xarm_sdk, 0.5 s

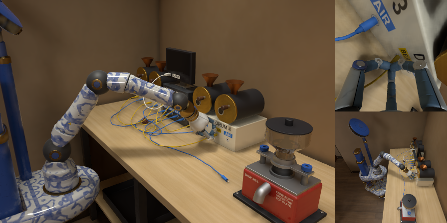R 664 -279 45, 66 -10 -75, 30 -87 39, 0, tips 0 -10 133, 5 2 130, -8 5 133. Base. Camera -172 -1164 599, 53 78 -34, 83 -56 -1
arm.set_servo_cartesian([664.0, -279.1, 44.8, 152.5, -32.8, 34.9])
arm.set_gripper_position(3)
arm.move_thumb(0.0, -9.9, 132.9)
arm.move_index(4.7, 2.3, 129.7)
arm.move_middle(-7.9, 5.5, 133.2)
base.move(0.0, 0.0, 0.0)

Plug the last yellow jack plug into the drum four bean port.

arm.set_servo_cartesian([663.9, -279.6, 44.4, 152.5, -32.8, 34.8])
arm.set_gripper_position(114)
arm.move_thumb(0.0, -17.5, 132.4)
arm.move_index(15.2, 8.8, 132.1)
arm.move_middle(-14.7, 9.1, 132.7)
base.move(-0.4, 0.0, 0.0)
